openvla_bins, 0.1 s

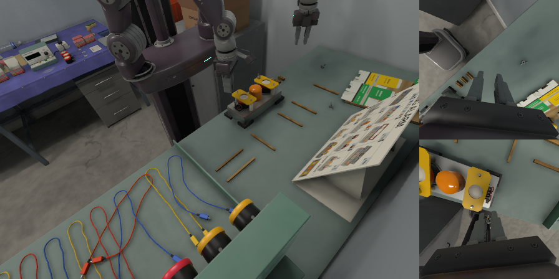R 73 -198 779, 13 64 76, -37 74 -56, 13. L 417 -452 936, 13 65 75, 98 5 -21, 27. Base. Camera 618, -13 -64 -75

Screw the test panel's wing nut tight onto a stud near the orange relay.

128 128 128 128 128 128 0 128 128 128 128 128 128 72 128 140 128
